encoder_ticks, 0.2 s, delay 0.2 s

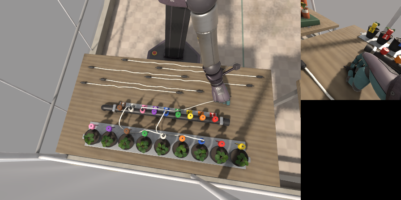R joints -11 74 17 94 -13 -25 13, 517 306 -5, -11 36 -93, 95 31 1, 0, tips 19 37 105, 19 57 107, 7 44 66, -10 41 58, -21 40 53. Torso joints 798. Base. Camera 867 10 909, -30 -11 -95, -14 99 -7
1918,2893,2246,3118,1901,1763,2201,0,19,37,105,19,57,107,7,44,66,-10,41,58,-21,40,53,798,0,0,2048

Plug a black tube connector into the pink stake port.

1941,2855,2255,3147,1891,1779,2204,0,21,58,90,24,35,91,7,45,62,-10,42,56,-21,41,51,798,0,0,2048
